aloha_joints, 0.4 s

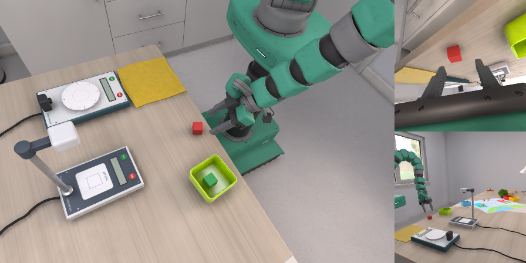R joints -57 14 -13 37 76 -8 23, 390 202 72, 60 -27 -75, 41 91 0, 57. Torso joints 329. Camera 691 509 685, -33 -41 -85, -87 48 11
[-0.990, 0.245, -0.221, 0.639, 1.334, -0.133, 0.410, 0.52, 0.329]

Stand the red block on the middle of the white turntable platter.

[-0.987, 0.251, -0.181, 0.642, 1.334, -0.158, 0.393, 0.52, 0.329]
